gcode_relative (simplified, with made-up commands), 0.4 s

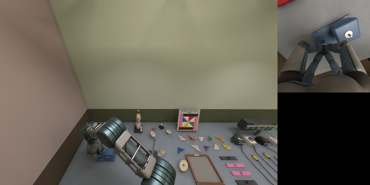R 367 544 93, 0 0 -100, -90 -43 0, 16, tips 0 -17 156, 18 0 156, 0 17 157, -17 0 156. Base. Camera 30 175 868, 85 11 -51, 13 -99 0

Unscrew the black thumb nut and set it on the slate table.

G91 G1 X-0.3 Y0.4 Z0.1 A0.3 B0.0 C28.1 S1.0
